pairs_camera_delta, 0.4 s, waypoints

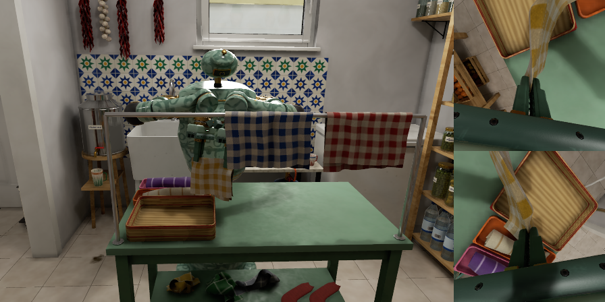R -107 27 1153, -15 99 7, -54 -2 -84, 4. L 3 47 1090, -14 99 8, 54 1 84, 4. Base. Camera 596, 2 -95 -30

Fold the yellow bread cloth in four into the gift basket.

R: position x=-59 y=+25 z=-46 rotation rx=-4.0 ry=-12.0 rz=-1.5 grip=+1 | L: position x=-43 y=+15 z=-21 rotation rx=-4.6 ry=-11.7 rz=-2.3 grip=+1 | base forward=+0 left=+0 turn_left=+0.0
